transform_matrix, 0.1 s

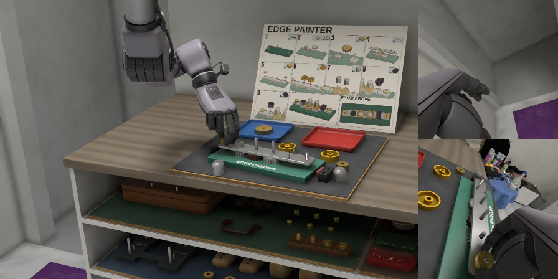R 403 -325 64, 0 0 -100, -80 -60 0, 18, tips 15 31 124, 22 66 125, 5 63 125, -11 40 63, -27 38 56. L 592 425 230, 0 0 -100, -100 0 0, 96, tips 15 12 123, 26 -105 124, 5 -106 125, -16 -106 122, -40 -102 103. Base. Camera -985 -478 599, 92 13 -36, 11 -99 -7
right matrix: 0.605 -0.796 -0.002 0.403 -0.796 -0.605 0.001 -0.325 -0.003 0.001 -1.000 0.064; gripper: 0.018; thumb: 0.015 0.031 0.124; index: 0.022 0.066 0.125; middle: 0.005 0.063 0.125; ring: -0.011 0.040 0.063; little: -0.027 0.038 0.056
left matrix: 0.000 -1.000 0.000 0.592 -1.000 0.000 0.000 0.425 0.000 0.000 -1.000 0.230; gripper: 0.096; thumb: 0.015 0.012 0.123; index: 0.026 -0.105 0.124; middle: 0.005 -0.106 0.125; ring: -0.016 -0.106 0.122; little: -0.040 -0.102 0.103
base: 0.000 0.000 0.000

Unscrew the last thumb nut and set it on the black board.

right matrix: 0.785 -0.620 -0.003 0.404 -0.620 -0.785 0.001 -0.325 -0.003 0.001 -1.000 0.065; gripper: 0.004; thumb: 0.017 0.053 0.115; index: 0.021 0.053 0.121; middle: 0.005 0.051 0.120; ring: -0.011 0.040 0.061; little: -0.027 0.038 0.055
left matrix: 0.000 -1.000 -0.001 0.592 -1.000 0.000 0.000 0.425 0.000 0.001 -1.000 0.230
